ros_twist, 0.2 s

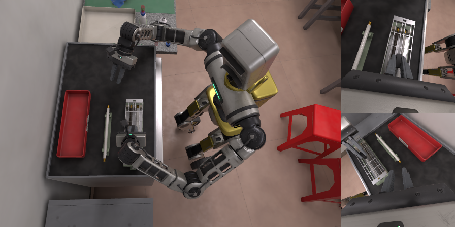R 482 -197 152, 47 48 -74, 72 -70 0, 21. L 467 18 76, -18 -61 -77, -96 28 0, 13. Base. Camera 486 307 1058, -19 -30 -94, -95 30 9

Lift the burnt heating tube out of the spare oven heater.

right_twist: {linear: {x: -0.003, y: 0.076, z: -0.029}, angular: {x: -0.04, y: 0.01, z: 0.20}}
right_gripper: {position: 0.021}
left_twist: {linear: {x: -0.011, y: 0.057, z: 0.131}, angular: {x: 0.00, y: 0.01, z: 0.00}}
left_gripper: {position: 0.000}
cmd_vel: {linear: {x: 0.000, y: 0.000}, angular: {z: 0.00}}
